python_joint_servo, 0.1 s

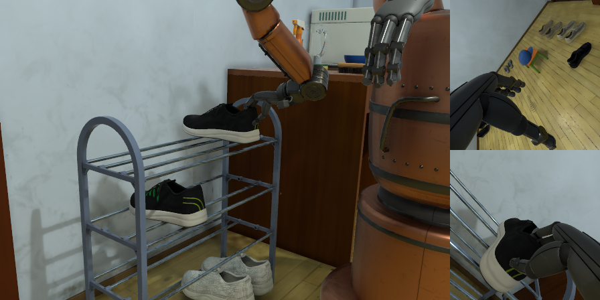R joints 45 83 -34 128 30 -91 44, 60 -516 643, -1 -47 -88, 0 -88 47, 11, tips 13 28 104, 17 61 104, 3 43 104, -10 52 101. L joints -47 59 -29 112 48 -15 -20, 492 -24 806, 0 0 -100, -100 0 0, 81, tips 13 10 103, 18 -89 104, 3 -89 105, -11 -90 102. Torso joints 64. Camera 1040 142 832, -77 -59 -23, -61 79 2
right.servo_j([0.794, 1.452, -0.591, 2.243, 0.515, -1.584, 0.760])
right.gripper.move(0.011)
right.move_thumb(0.013, 0.028, 0.104)
right.move_index(0.017, 0.061, 0.104)
right.move_middle(0.003, 0.043, 0.104)
right.move_ring(-0.010, 0.052, 0.101)
left.servo_j([-0.820, 1.025, -0.500, 1.959, 0.844, -0.258, -0.355])
left.gripper.move(0.081)
left.move_thumb(0.013, 0.010, 0.103)
left.move_index(0.018, -0.089, 0.104)
left.move_middle(0.003, -0.089, 0.105)
left.move_ring(-0.011, -0.090, 0.102)
torso.move(0.064)

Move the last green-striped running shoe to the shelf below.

right.servo_j([0.783, 1.468, -0.550, 2.265, 0.571, -1.622, 0.765])
right.gripper.move(0.000)
right.move_thumb(0.015, 0.051, 0.095)
right.move_index(0.018, 0.052, 0.103)
right.move_middle(0.004, 0.040, 0.102)
right.move_ring(-0.011, 0.049, 0.101)
left.servo_j([-0.818, 1.025, -0.498, 1.959, 0.843, -0.258, -0.355])
